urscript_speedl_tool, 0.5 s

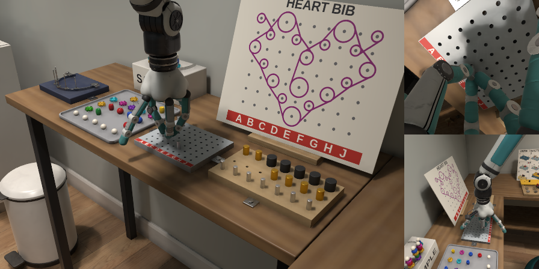R -82 431 830, 0 100 0, 77 0 -63, 6, tips 0 -11 146, 107 -34 135, 7 8 147, -6 9 147, -102 -33 138. Base. Camera 1280, 0 47 88, 100 1 0

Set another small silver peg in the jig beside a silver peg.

speedl(in_tool([0.000, -0.001, 0.013, 0.00, 0.00, 0.00]), a=5)
rq_move(255)
set_thumb([0.000, 0.000, 0.000])
set_index([0.000, 0.000, 0.000])
set_middle([0.000, 0.000, 0.000])
set_ring([0.000, 0.000, 0.000])
set_little([0.000, 0.000, 0.000])
set_base([0.000, 0.000, 0.000])
